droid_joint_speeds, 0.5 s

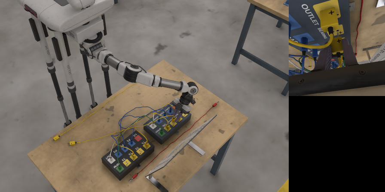R joints 4 98 -116 54 -93 100 -43, 872 101 103, 1 -58 -81, 100 0 1, 23. Torso joints 672. Base. Camera 1511 -815 1649, -45 45 -77, 70 71 1

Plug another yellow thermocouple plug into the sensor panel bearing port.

[-0.03, -0.08, -0.03, -0.06, -0.03, -0.06, 0.00, 1.00, 0.000, 0.000, 0.000, 0.000]
